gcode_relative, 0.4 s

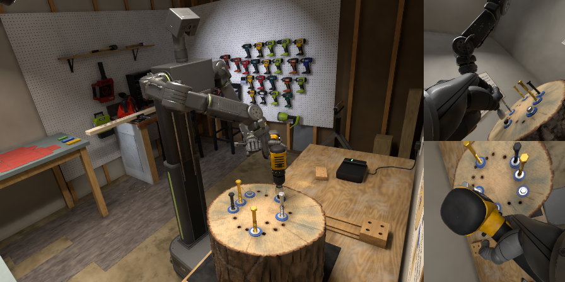R 650 -41 1110, 81 44 -38, -19 -41 -89, 5, tips 28 28 94, 20 55 85, 4 36 75, -8 30 70, -24 43 68. L 482 -36 1051, 54 -61 -57, -38 43 -82, 0, tips 29 -55 86, 17 -35 54, 5 -34 54, -8 -32 49, -18 -32 45. Base. Camera 1113 -817 1566, -69 61 -38, 70 71 -12

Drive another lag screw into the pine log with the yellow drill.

T1 G91 G1 X0.0 Y0.0 Z0.0 A0.0 B0.0 C0.0 S0.0
T1 M100 (index) 0.4 -2.0 9.0
T1 M100 (middle) 0.4 -1.5 2.0
T1 M100 (little) 0.5 -2.0 0.5
T2 M100 (little) -0.1 1.0 0.1
